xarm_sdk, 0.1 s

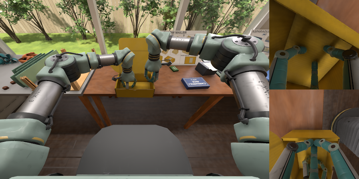R 555 -113 844, 0 -7 -100, -86 51 -3, 2, tips 0 -10 146, 6 4 146, -8 5 147. L 567 45 761, 2 0 -100, 55 84 1, 48, tips 0 35 146, 26 -15 144, -28 -14 145. Base. Head 0 46. Camera 103 0 1224, 69 0 -72, 0 -100 0
right.set_servo_cartesian([555.2, -112.7, 843.7, -178.1, -3.3, -120.9])
right.set_gripper_position(11)
right.move_thumb(0.0, -9.6, 146.3)
right.move_index(6.2, 4.4, 146.4)
right.move_middle(-8.4, 4.7, 146.8)
left.set_servo_cartesian([566.7, 45.1, 760.8, 179.3, 0.6, 147.0])
left.set_gripper_position(289)
left.move_thumb(0.0, 35.1, 145.6)
left.move_index(25.5, -15.5, 144.4)
left.move_middle(-28.0, -14.2, 144.8)
base.move(0.0, 0.0, 0.0)
head.move(0.0, 46.0)

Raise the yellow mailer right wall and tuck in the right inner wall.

right.set_servo_cartesian([555.1, -113.9, 826.6, -178.3, -3.4, -120.9])
right.set_gripper_position(0)
right.move_thumb(0.0, -5.6, 146.3)
right.move_index(4.2, 2.7, 146.9)
right.move_middle(-3.4, 2.2, 146.3)
left.set_servo_cartesian([563.9, 45.8, 746.6, 179.9, -0.2, 146.8])
left.set_gripper_position(348)
left.move_thumb(0.0, 37.2, 145.9)
left.move_index(31.7, -18.0, 146.8)
left.move_middle(-32.3, -18.4, 146.9)
base.move(-0.1, 0.0, 0.0)
